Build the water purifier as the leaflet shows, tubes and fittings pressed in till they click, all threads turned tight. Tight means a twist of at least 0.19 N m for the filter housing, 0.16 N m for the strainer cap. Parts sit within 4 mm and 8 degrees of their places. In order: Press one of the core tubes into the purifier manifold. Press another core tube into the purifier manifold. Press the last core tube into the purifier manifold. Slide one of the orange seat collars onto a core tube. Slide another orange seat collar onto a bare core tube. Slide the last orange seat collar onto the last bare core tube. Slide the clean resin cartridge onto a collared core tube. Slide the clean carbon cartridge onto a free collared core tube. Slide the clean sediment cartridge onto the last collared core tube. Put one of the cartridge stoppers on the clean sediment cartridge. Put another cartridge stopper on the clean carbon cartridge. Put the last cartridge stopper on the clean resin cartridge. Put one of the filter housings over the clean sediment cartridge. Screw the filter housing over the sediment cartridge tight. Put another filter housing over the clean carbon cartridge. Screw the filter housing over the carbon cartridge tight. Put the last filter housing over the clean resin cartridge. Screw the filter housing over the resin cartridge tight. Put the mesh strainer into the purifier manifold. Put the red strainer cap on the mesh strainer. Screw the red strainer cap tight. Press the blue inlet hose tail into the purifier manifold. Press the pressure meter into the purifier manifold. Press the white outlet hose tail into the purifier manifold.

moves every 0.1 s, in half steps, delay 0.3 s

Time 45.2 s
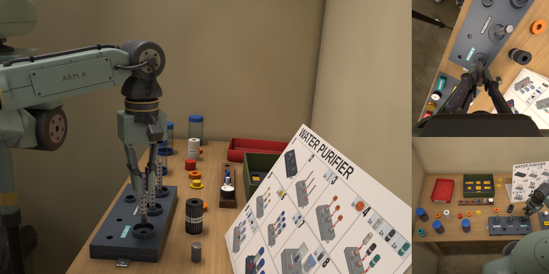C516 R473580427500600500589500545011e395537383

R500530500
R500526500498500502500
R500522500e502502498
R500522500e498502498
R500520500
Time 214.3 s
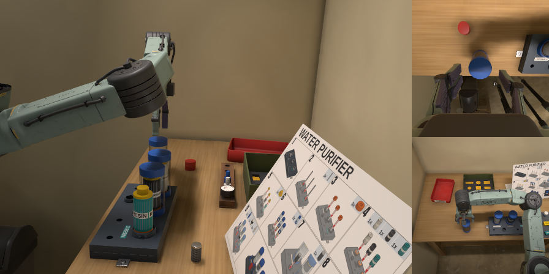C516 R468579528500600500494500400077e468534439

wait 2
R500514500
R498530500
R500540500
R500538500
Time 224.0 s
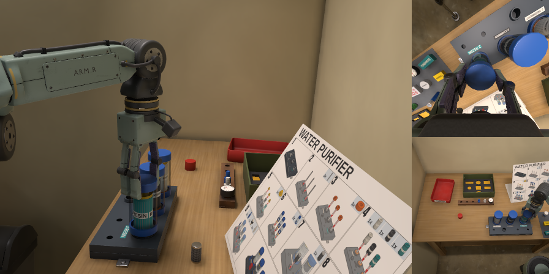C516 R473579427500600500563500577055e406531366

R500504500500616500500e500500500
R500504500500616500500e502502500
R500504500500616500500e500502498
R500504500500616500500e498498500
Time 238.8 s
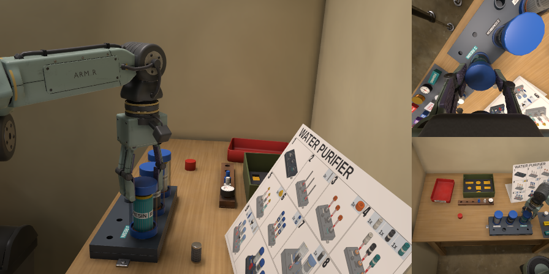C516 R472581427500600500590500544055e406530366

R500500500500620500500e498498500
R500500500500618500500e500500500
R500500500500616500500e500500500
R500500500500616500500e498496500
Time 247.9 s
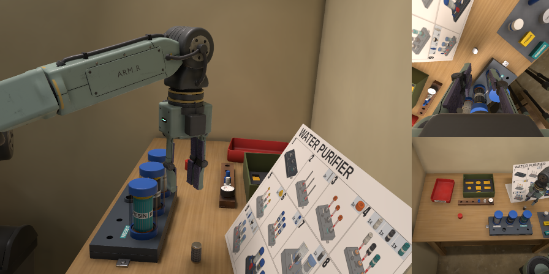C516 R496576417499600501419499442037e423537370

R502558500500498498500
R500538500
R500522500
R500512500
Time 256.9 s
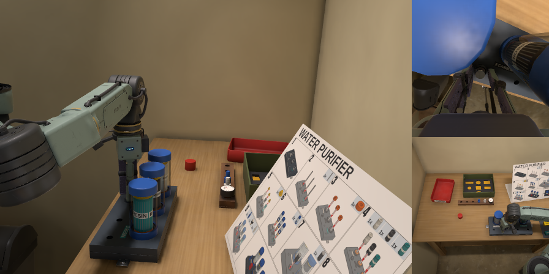C516 R459601463501600501529501404031e437551375

R472460561498448500520
R471482588498430500500
R480502600498426500500
R505512607500430500500
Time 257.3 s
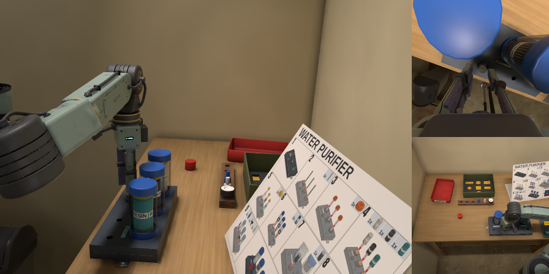C516 R457594466501600501536501407031e439548378

R530510606500440500500e572504602
R550510604500450500500
R559508598500458500500
R568506594502462500500
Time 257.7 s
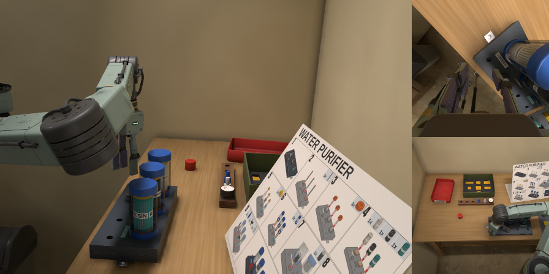C516 R454592485501600500576499435052e456547396

R572506592502466500500
R576506591502468500500e526506587
R575506589502470498500e519502586
R578506590502470498500e516506587
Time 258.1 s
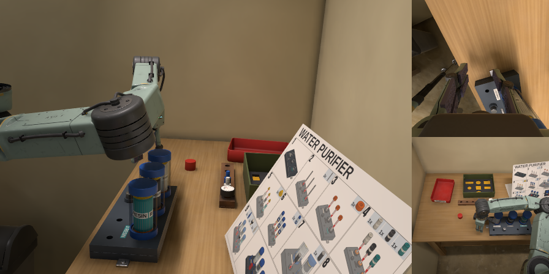C516 R467594508500600499594500467052e469549422

R575510587502472498500e510506592
R564512573502476498500
R553512559502480498500
R539514541502486498500
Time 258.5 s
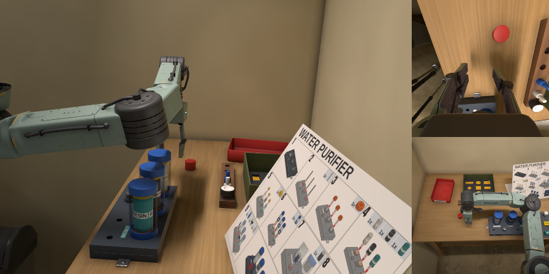C516 R480595525499600499599501486051e472550437

R525516523502492498500
R514514509
R507510505
hold
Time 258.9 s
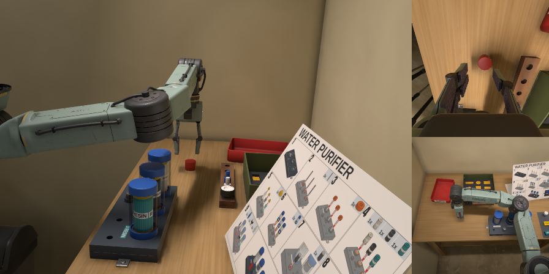C516 R491598538499600499600501501052e473551451

hold
hold
hold
hold
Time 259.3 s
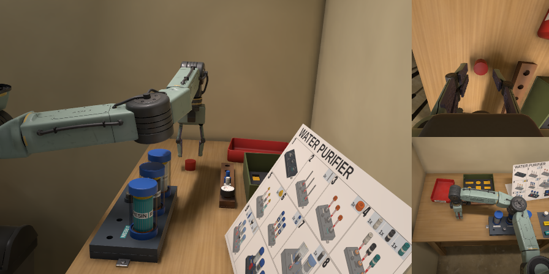C516 R493600539500600500600500503052e473553452

R500514500
R502526500
R502532500
R500528500
R498522500e501508494
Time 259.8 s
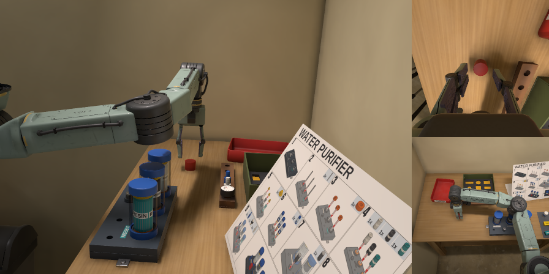C516 R493601539500600500600500502051e473553452

R500516500e501504494
R500508500e500498500
R500504500
hold
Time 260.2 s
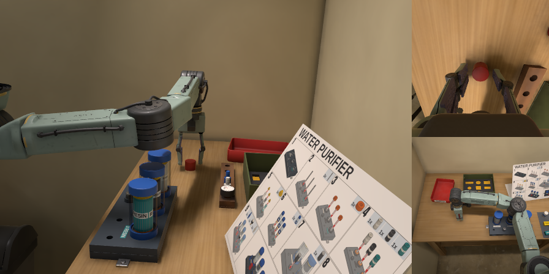C516 R493607539500600500600500502052e473556451

R500498500500500500473
hold
hold
hold
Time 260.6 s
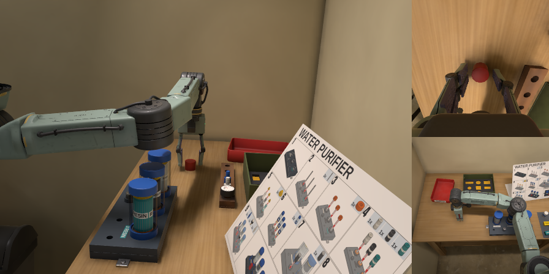C516 R493607539500600500600500502051e473556451

hold
hold
hold
hold
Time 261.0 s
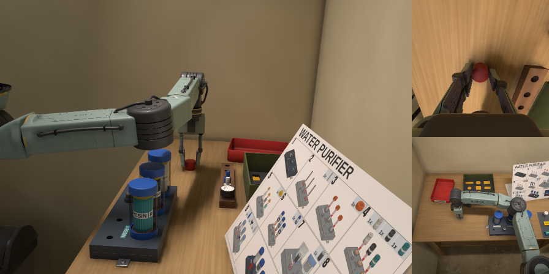C516 R493607539500600500600500502034e473556452

hold
hold
R497480495500496500500
R489460486500490500500
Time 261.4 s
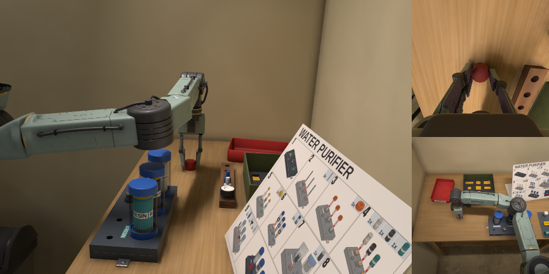C516 R493607539500600500600500502034e473556452

R468452462502474500500
R446462435500460500500
R437476419500450500500e495492413
R431486414498444502500e491496414
R427490411498442502500e486496411
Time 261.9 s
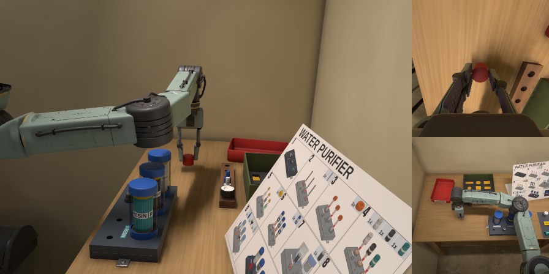C516 R488600534501600501599499515034e473553443

R426488409498442502500e478478411
R429488412498442502500e474478413
R429490410498438502500e472498414
R432488408498434502500e466496411
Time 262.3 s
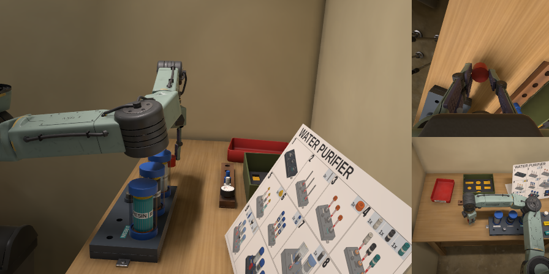C516 R476598519501600501588499547034e471553429

R440488406498430502500e457488409
R449486408498424500500e451486412
R458486413498422500500e447488419
R472486422496420503500e448488427
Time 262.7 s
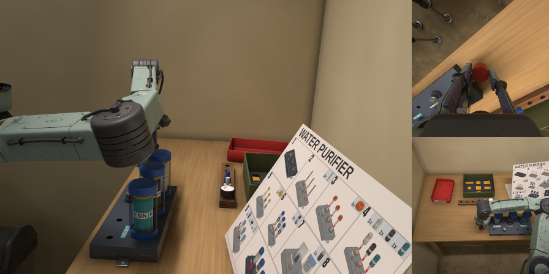C516 R460595498501600501556499583034e463549406

R486486429498420502500e448494433
R502486438498420502500e450488443
R515486444498422500500e446476448
R520486449498422500500e455484460
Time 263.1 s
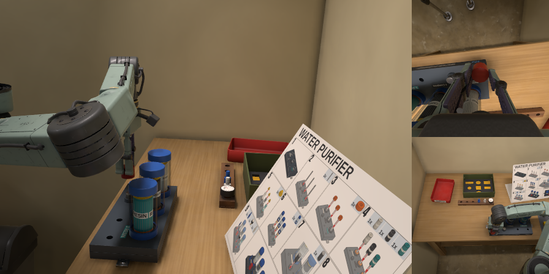C516 R453592481500600500503500600034e452547390

R523490454500424500500e460494465
R521496463500436500500e468498472
R518500468500448498500e475506479
R510504478500464498500e487514486
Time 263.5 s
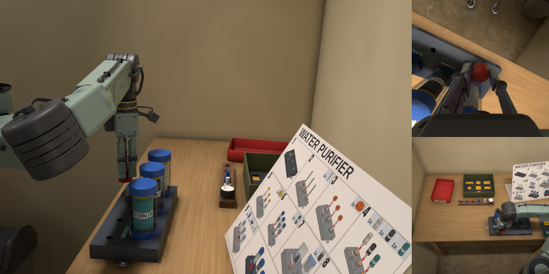C516 R455589470500600500450500587034e442545381

R507506486500476500500
R505508493500486500500
R501508496
R500506498
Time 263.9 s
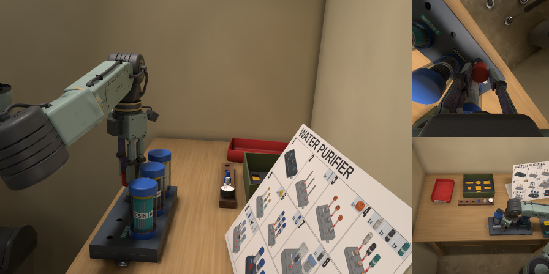C516 R458589464500600500425500566034e439547378

hold
hold
hold
hold
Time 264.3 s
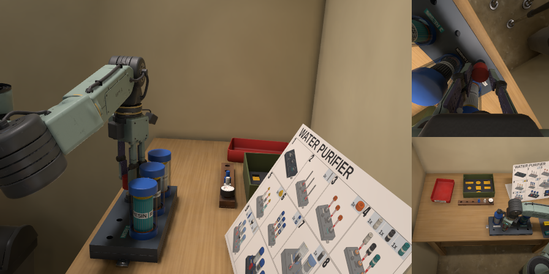C516 R459591463500600500422500562034e438549377

R500510500
R500518500
R500522500
R500518502
R500518502
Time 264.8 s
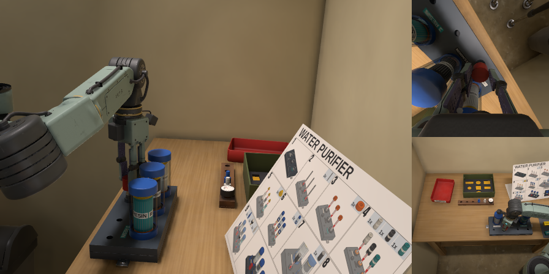C516 R459593463500600500422500562034e439550377

R500518500
R500518500
R500514500
R500508500
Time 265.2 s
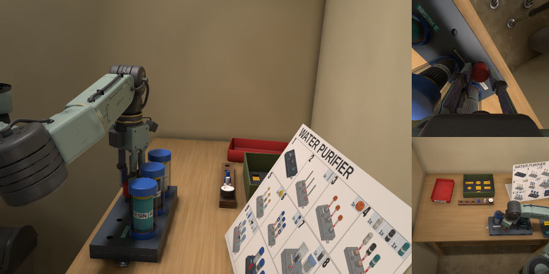C516 R459596464500600500422500562034e439552377

Re498496498
hold
hold
hold
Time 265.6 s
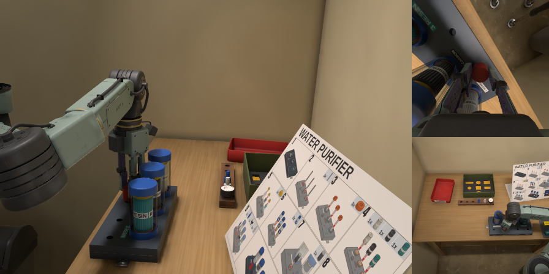C516 R459598463500600500422500562034e439553377

R500504500500526500500
R500504500500556500500e491478498
R500504500500590500500
R500504500500612502500e481452498
